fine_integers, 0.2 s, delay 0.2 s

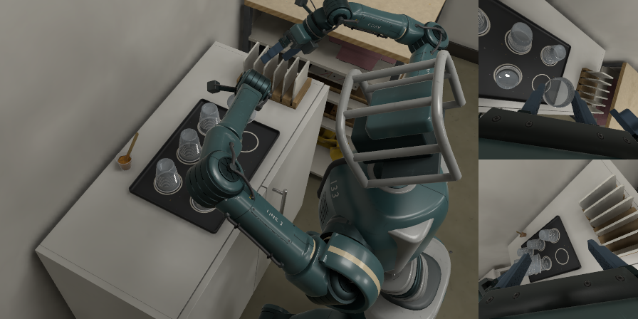R 433 -308 1018, 57 34 -75, -17 -84 -51, 110. L 447 -126 989, 36 -39 -85, 8 -90 44, 51. Base. Camera 26 707 2002, 27 -54 -80, -88 -48 3
43277,-30763,101793,-25351,4359,-7341,11000,44723,-12625,98866,26595,2147,4681,5062,0,0,0

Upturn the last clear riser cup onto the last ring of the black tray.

40251,-37742,102442,-27111,2318,-10122,11000,43507,-15520,95529,28652,-569,6707,4928,-19,-4,-1
